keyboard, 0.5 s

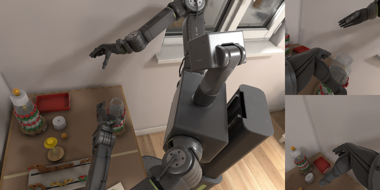R -124 574 689, -53 71 -47, -66 0 75, 81, tips 13 -10 103, 18 89 104, 3 90 105, -11 90 102, -24 88 86. L -36 725 532, 50 47 73, 79 9 -60, 81, tips 13 19 99, 18 -97 101, 3 -98 101, -10 -98 97, -23 -95 81. Base. Camera 915, 10 74 66, 99 -14 0

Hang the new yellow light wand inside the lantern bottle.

L> a68 r24 s67 k5 q14 j1
